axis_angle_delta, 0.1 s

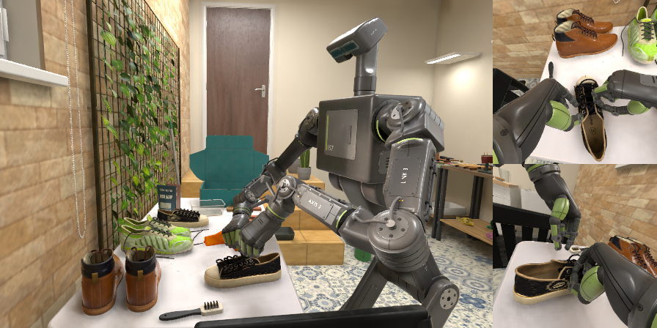R 387 -39 66, -4 52 -85, 66 65 37, 0, tips 17 37 107, 19 50 108, 7 45 63, -10 43 56, -22 42 51. L 381 21 103, -11 -42 -90, -96 -18 20, 6, tips 15 -32 124, 16 -61 125, 7 -44 74, -10 -40 66, -21 -39 60. Base. Camera 643 811 467, -29 -95 -13, -96 29 2

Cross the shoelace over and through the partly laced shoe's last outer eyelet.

right position: -0.1 0.1 -0.1; rotation: 0.80 0.43 -0.42 1.8; thumb: 0.1 1.0 -0.5; index: 0.2 -0.9 -0.6; middle: 0.0 0.0 0.0; ring: 0.0 0.0 0.0; little: 0.0 0.0 0.0
left position: 0.0 0.0 0.0; gripper: 0.6; thumb: 0.0 0.0 0.0; index: 0.0 0.0 0.0; middle: 0.0 0.0 0.0; ring: 0.0 0.0 0.0; little: 0.0 0.0 0.0
base: 0.0 0.0 0.0
